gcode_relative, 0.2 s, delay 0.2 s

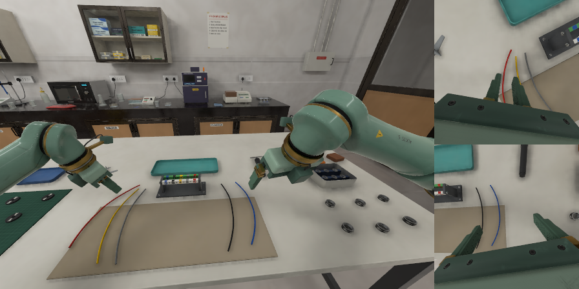R 505 -248 128, 40 0 -92, -2 -100 0, 110. L 687 203 52, 22 -25 -94, -77 -64 -1, 24. Base. Camera 257 -24 390, 86 -24 -46, -27 -96 0

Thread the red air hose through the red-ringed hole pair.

T2 G91 G1 X5.7 Y-3.5 Z-9.5 A0.0 B0.0 C1.5 S24.0
